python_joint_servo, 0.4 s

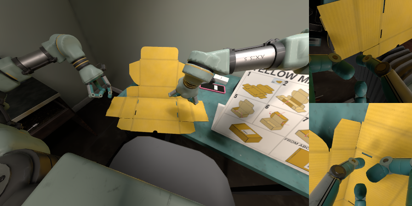R joints 113 16 -105 117 -127 87 81, 487 -2 84, 45 7 -89, -89 7 -44, 9, tips 0 0 147, 16 9 108, -16 9 108. L joints 94 79 -85 106 -90 108 -60, 374 342 88, -12 -53 -84, 59 -72 37, 10, tips 0 0 147, 16 -9 108, -17 -9 108. Torso joints 250. Base. Head 17 49. Camera 99 25 443, 63 19 -75, 30 -96 0
right.servo_j([1.977, 0.277, -1.841, 2.034, -2.212, 1.513, 1.415])
right.gripper.move(0.009)
right.move_thumb(0.000, 0.000, 0.147)
right.move_index(0.016, 0.009, 0.108)
right.move_middle(-0.016, 0.009, 0.108)
left.servo_j([1.647, 1.370, -1.483, 1.858, -1.569, 1.883, -1.041])
left.gripper.move(0.010)
left.move_thumb(0.000, 0.000, 0.147)
left.move_index(0.016, -0.009, 0.108)
left.move_middle(-0.017, -0.009, 0.108)
torso.move(0.250)
base.move(0.000, 0.000, 0.000)
head.move(0.300, 0.851)

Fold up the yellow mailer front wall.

right.servo_j([2.028, 0.183, -2.090, 1.898, -2.388, 1.598, 1.334])
right.move_thumb(0.000, -0.001, 0.148)
left.servo_j([1.656, 1.322, -1.541, 2.155, -1.646, 1.961, -0.859])
